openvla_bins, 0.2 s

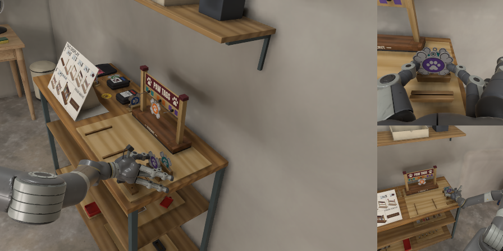R -141 162 1249, 74 -1 67, 58 50 -64, 64, tips 0 -61 175, 30 126 155, 0 26 177, -30 123 159. Base. Camera 937, 10 -82 -57

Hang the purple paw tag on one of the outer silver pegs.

129 104 119 128 128 128 82 128 128 128 128 128 128 128 128 128 128 128 128 128 128 128
